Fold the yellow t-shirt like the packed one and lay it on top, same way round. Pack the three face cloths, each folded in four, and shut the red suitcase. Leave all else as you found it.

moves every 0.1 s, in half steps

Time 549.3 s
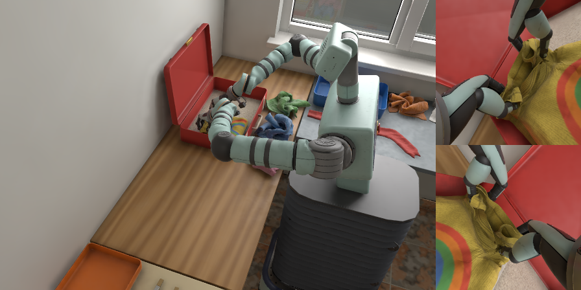C541 R511775611494600503401493515003t515535603i519551606m503550605e594708649 L498775585493600503571507430002t515466603i517450605m502452604e515715494

hold
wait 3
Rt501522489i498480491m501490495 Lt501477489i500518492m502507497
Rt500520491i498481492m501491496 Lt501479490i500517493
R500498500501498502500t500514494i499485494m501493497 L499498498t500485494i498513495m501505498
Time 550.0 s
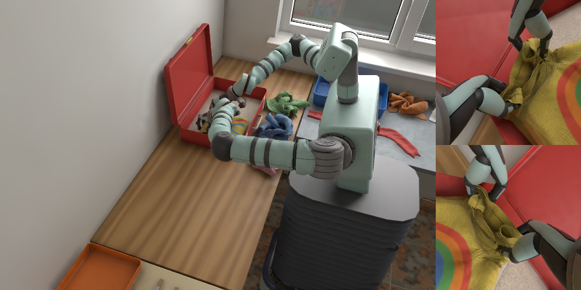C541 R511775611494600503401493515003t515535603i517551606m503550605e594709649 L498775585493600503571507430002t516466603i524452605m504451605e515715494

Rt498502499i500494498m500498499 L499498498502500501500t498496498i494504498m500501499
R498498499t498493501i500500499m500502499 L499498498t497506501i496498500m500497500
R498498499501500502500t497492501 L498498499501498502500i498498500m500498500
R496498499503498503500t497489502i500504500m500505500 L498498499501498502500t499510501i498494500m500494500
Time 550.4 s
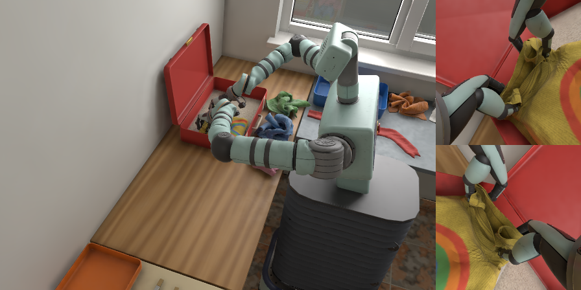C541 R510775611492600503401492514009t514530604i518551605m504551605e594709649 L497775585492600504572508431008t513470604i518450605m504449605e515716494

R496496499t498492501i500503500m500503500 L498498501t499507500i499496500m500498500
R496496499501500502500t498490500i500506500m500505500 L496498499501500502500t499509500i500494500m500495500
R492498500501500502500t499494500i500502500m500502500 L494498500501498504500t500502500i500498500m500498500
R485500505502498506500t500497500i500503500m500503500 L486498502504496505500t500502500i500497500m500496500
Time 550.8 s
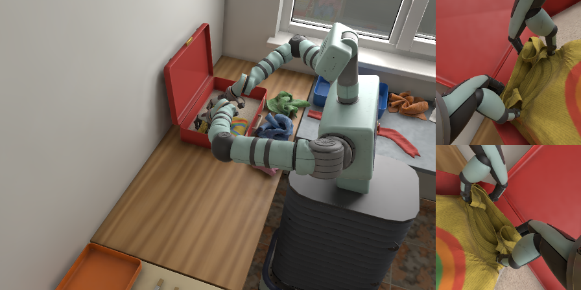C541 R508776612491599505401490513024t512520605i518556605m503556605e593710648 L496776585491599504572510431022t512479604i517444605m504444605e515716494

R476498509503498510500t501501500 L478498504504494507500i500498500m500498500
R464498513505498511500 L469500507505492509500
R458500515505498511500 L465500508505490511500m500499500
R470496511503496510500 L474496504505492511500
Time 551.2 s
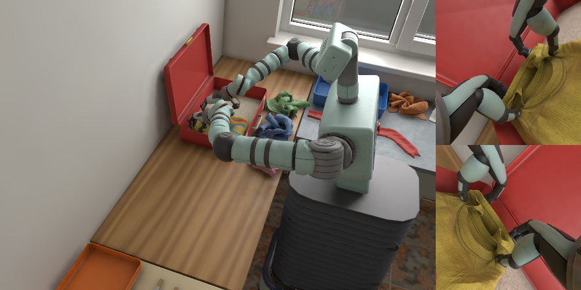C541 R501776615484598507402483511025t513520605i518558605m503558605e591712647 L489776587484599507575516436024t512479604i517442605m504442605e517718497

R485488507502494508500t500499500i500501500m500501500 L487488500505494509500t500501500i500499500m500499500
R497472503504494507500e499484502 L499472496502496508500
R501456502504492505500i500502500m500502500 L504456493502496506500t500502500i500498500m500498500
R502450501503490503500t500499500 L505450490m500499500e492472494
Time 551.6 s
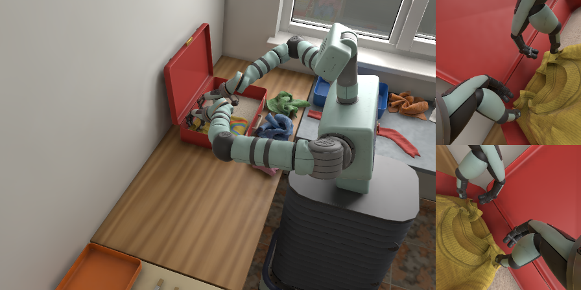C541 R498771617479597508403478505026t513520605i518559605m503559605e592709648 L487771587478597508577522440026t512480604i517441605m504441605e516717496

R505450503502492501500 L507450489501500502500m500499500
R507454504501494502500 L509454489499502502500
R511460503500496500500t500499500 L511462486
R516464504502496499500 L512462484500502500500
